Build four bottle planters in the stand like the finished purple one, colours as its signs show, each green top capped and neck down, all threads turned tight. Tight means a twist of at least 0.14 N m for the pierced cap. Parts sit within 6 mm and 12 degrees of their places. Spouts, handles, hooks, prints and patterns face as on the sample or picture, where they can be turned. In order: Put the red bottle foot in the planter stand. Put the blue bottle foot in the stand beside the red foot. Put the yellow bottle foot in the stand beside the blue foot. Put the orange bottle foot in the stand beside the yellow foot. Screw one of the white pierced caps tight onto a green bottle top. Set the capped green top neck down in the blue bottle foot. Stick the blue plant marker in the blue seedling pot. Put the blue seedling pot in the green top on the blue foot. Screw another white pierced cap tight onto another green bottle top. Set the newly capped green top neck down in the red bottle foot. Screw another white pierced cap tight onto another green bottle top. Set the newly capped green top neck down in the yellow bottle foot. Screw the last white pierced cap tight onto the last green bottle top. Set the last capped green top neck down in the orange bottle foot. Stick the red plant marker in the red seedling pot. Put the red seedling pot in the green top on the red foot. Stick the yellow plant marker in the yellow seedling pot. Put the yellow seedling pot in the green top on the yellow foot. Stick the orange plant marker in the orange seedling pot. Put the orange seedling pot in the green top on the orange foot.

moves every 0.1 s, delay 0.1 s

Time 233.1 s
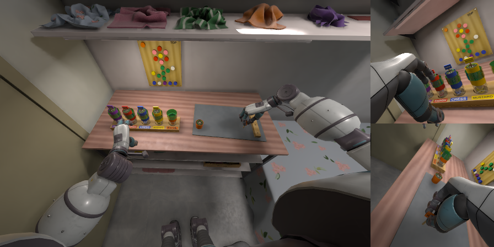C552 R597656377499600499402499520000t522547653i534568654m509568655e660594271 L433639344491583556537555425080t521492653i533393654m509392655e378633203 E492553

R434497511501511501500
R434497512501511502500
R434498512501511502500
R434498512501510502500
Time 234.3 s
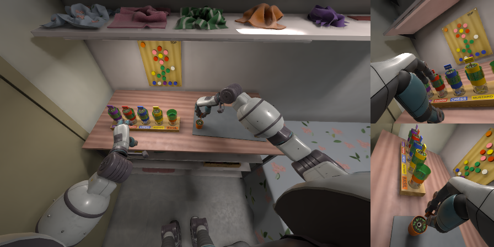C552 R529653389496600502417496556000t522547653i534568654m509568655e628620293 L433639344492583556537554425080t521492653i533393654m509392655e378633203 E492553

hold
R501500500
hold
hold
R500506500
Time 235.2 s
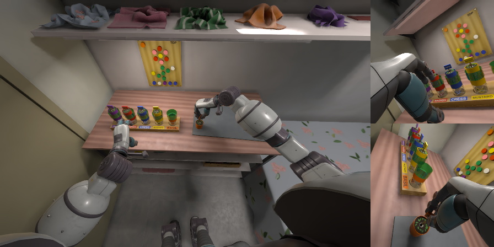C552 R529657388496600502417495556000t522547653i534568654m509568655e627622292 L433639344492583556537554425080t521492653i533393654m509392655e378633203 E492553

R500518500
R500517500
R500513500
R500508500
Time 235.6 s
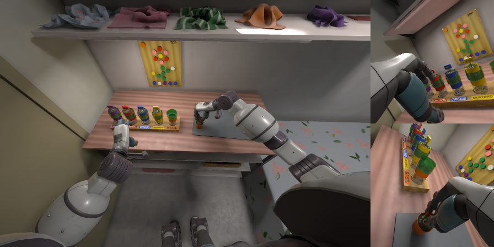C552 R529664389496600502417495556000t522547653i534568654m509568655e626624290 L433639344492583556537554425080t521492653i533393654m509392655e378633204 E492553

hold
hold
hold
R500501500t501511496i498494498m500494497
R500500500t501500500i500499500m500499500
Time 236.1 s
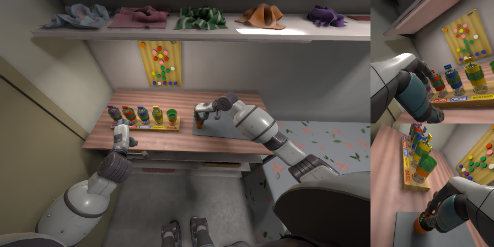C552 R529666389496600502417495556000t522547653i534568654m509568655e626624290 L433639344492583556537554425080t521492653i533393654m509392655e378633204 E492553

R500499500t500499500i500501500m500501500
R500497500
R500495500t500500499i500501500m500501500
R500492500i500501500m500501500
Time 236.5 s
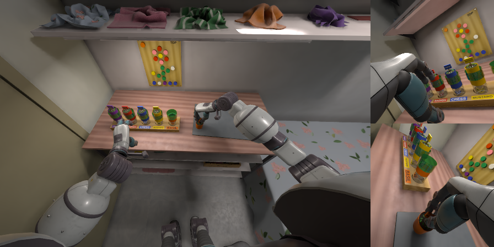C552 R529665388496600502417495556004t522545653i534570655m509569655e626624290 L433639344492583556537554425080t521492653i533393654m509392655e378633203 E492553

R500489500499500499500t500496500i500505500m500505500
R500487500499499499500t500491500i500509499m500510499
R500487501499493499500t500488500i500511500m500511499
R500491500500486499500t500489500i500511500m500512500
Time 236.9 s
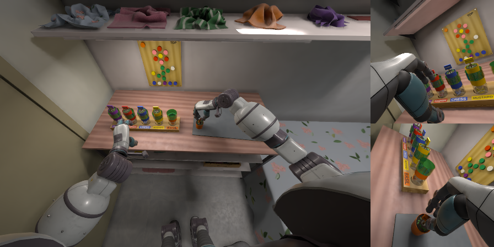C552 R529660388497600502416496555016t522539653i534576654m509576654e627623291 L433639344492583556537555425080t521492653i533393654m509392655e378633203 E492553

R500495501500482499500t500489500i499511500m500511500
R500500500499482499500t500489500i499511500m500511500
R500501501499482499500t500489500i500512500m500511500
R499503500499482499500t500488500i500511500m500511500
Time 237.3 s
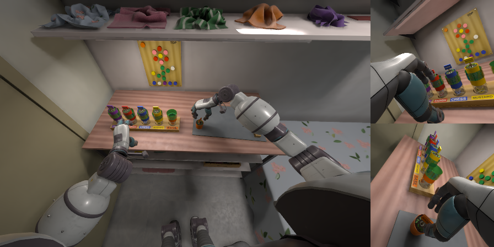C552 R529659388498600501406498533044t522526653i533590654m509590654e626619297 L433639344492583556537554425080t521492653i533393654m509392655e378633203 E492553

R500504500499482499500t500492500i500508500m500508500
R500504500500482499500
R500504500500481499500
R499505500499481499500
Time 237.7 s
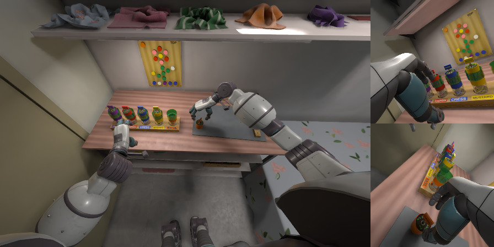C552 R529660388499600500400499507062t521517653i534599654m509599654e624617302 L433639344492583556537555425080t521492653i533393654m509392655e378633203 E492553

R499506501499482499500
R500507501499484499500
R500504500499489499500
R500501500
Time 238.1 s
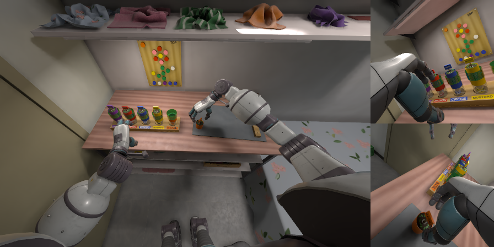C552 R529662389500600499402500483063t522517653i534599654m509600654e619616308 L433639344492583556537554425080t521492653i533393654m509392655e378633203 E492553

hold
hold
R501507500
R501514500
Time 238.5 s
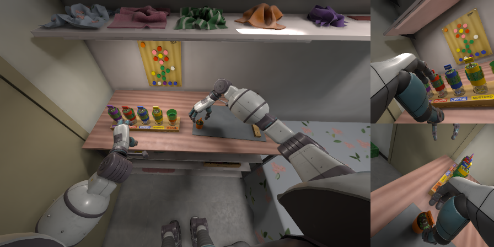C552 R529663389500600499402500481063t522517653i534599654m509600654e618616309 L433639344492583556537555425080t521492653i533393654m509392655e378633203 E492553

R501520499
R500519499
R500516500
R500511500
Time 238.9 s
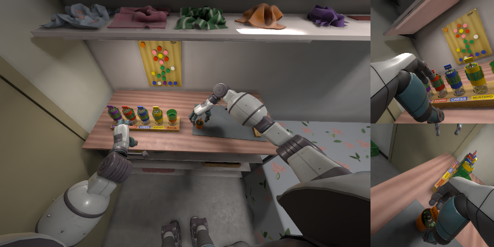C552 R529670388500600499402500481063t522517653i534599654m509600654e617618308 L433639344492583556537554425080t521492653i533393654m509392655e378633203 E492553

R500506500
R500503500
hold
hold
Rt500503500i500498500m500499500
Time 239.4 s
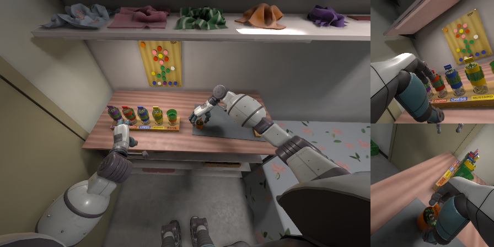C552 R529672388500600499402500481063t522517653i534599654m509600654e617619307 L433639344492583556537554425080t521492653i533393654m509392655e378633203 E492553

Rt500506500i500495500m500495500
hold
Rt500505500i500495500m500495500
Rt500504500i500495500m500495500
Rm500495500
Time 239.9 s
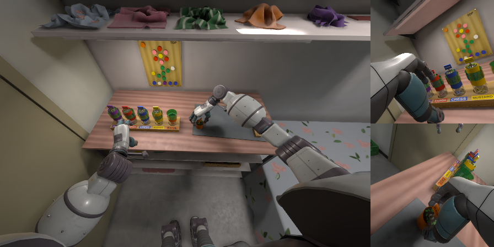C552 R529672388500600499402500481052t522522653i534595654m509595654e617619307 L433639344492583556537554425080t521492653i533393654m509392655e378633203 E492553

Rt500503500i500496500m500495500
Rt500501500i500500501m501500500
Rt500505500i500499500m500499500
Rt500508499i500498499m500498499
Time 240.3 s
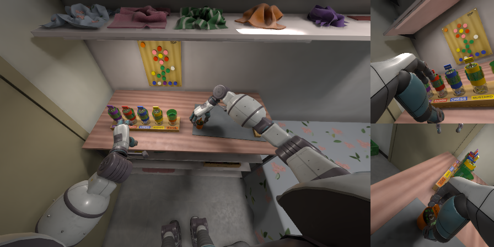C552 R529672388500600499402500481048t522523653i534592655m509592655e617619308 L433639344492583556537554425080t521492653i533393654m509392655e378633203 E492553

R500499500t500509499i500496499m499496499
R498493500500502500500t500510498i499494499m500494498
R494485501500504500500m500494499
R485477502500509500500
